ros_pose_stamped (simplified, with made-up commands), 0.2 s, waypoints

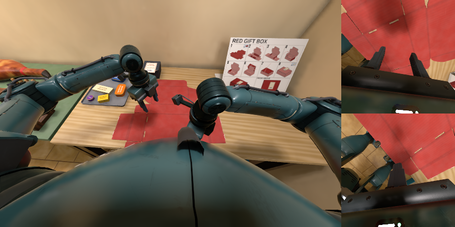R 282 -41 149, 0 9 -100, 94 -34 -3, 0. L 417 137 145, 2 -14 -99, 87 -49 8, 60. Base. Head 7 55. Camera 101 9 533, 58 7 -81, 12 -99 0
right_pose: {position: {x: 0.2825, y: -0.0412, z: 0.1488}, orientation: {x: -0.819, y: -0.573, z: -0.026, w: 0.035}}
right_gripper: {position: 0.0000}
left_pose: {position: {x: 0.4166, y: 0.1371, z: 0.1451}, orientation: {x: 0.863, y: 0.500, z: -0.028, w: 0.063}}
left_gripper: {position: 0.0604}
base: {forward: 0.0000, left: 0.0000, turn_left: 0.000}
head: {pan: 0.122, tilt: 0.952}

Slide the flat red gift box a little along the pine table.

right_pose: {position: {x: 0.2814, y: -0.0408, z: 0.1491}, orientation: {x: -0.820, y: -0.571, z: -0.027, w: 0.036}}
left_pose: {position: {x: 0.4155, y: 0.1280, z: 0.1350}, orientation: {x: 0.847, y: 0.525, z: -0.039, w: 0.071}}
left_gripper: {position: 0.0965}
base: {forward: -0.0001, left: -0.0001, turn_left: 0.000}
